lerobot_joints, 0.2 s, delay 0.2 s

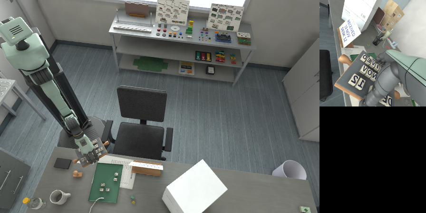R joints -4 9 134 -3 -106 2, 542 40 182, 0 0 -100, 100 -1 0, 115, tips 19 -20 144, 28 132 145, 6 132 147, -16 132 143. Torso joints 594. Base. Camera 1165 103 1500, -43 35 -84, 57 82 5
{"j1.pos": -3.8, "j2.pos": 9.2, "j3.pos": 133.7, "j4.pos": -2.9, "j5.pos": -105.9, "j6.pos": 2.5, "grip.pos": 100, "thumb_x.pos": 19.0, "thumb_y.pos": -19.9, "thumb_z.pos": 143.7, "index_x.pos": 27.7, "index_y.pos": 131.6, "index_z.pos": 145.0, "middle_x.pos": 5.8, "middle_y.pos": 131.7, "middle_z.pos": 147.1, "ring_x.pos": -15.8, "ring_y.pos": 131.6, "ring_z.pos": 143.3, "t1.pos": 594.5, "forward.pos": 0.0, "left.pos": 0.0, "turn_left.pos": 0.0}

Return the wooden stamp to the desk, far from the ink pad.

{"j1.pos": -3.9, "j2.pos": 9.6, "j3.pos": 134.1, "j4.pos": -3.1, "j5.pos": -106.7, "j6.pos": 2.4, "grip.pos": 100, "thumb_x.pos": 15.5, "thumb_y.pos": 2.7, "thumb_z.pos": 147.8, "index_x.pos": 27.5, "index_y.pos": 112.3, "index_z.pos": 150.4, "middle_x.pos": 6.2, "middle_y.pos": 119.8, "middle_z.pos": 148.9, "ring_x.pos": -14.9, "ring_y.pos": 124.6, "ring_z.pos": 145.3, "t1.pos": 638.6, "forward.pos": 0.0, "left.pos": 0.0, "turn_left.pos": 0.0}
